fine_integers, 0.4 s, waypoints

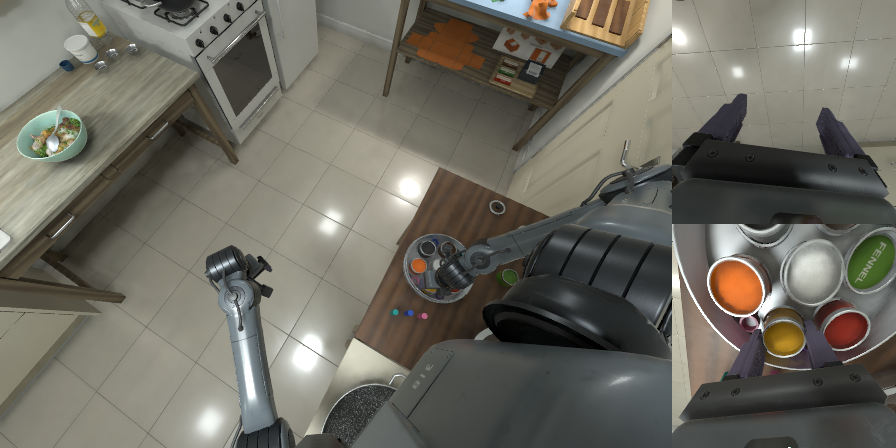R 64 -356 40, 0 0 -100, -72 -70 0, 53. L 462 33 149, 0 0 -100, 0 100 0, 94. Base. Camera 199 -40 939, 25 -26 -93, -72 -69 0
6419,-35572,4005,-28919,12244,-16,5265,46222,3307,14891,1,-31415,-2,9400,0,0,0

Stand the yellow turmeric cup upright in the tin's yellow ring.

6415,-35603,4028,-28922,12249,-22,6765,46218,3304,14887,0,-31415,0,9400,4,-6,3
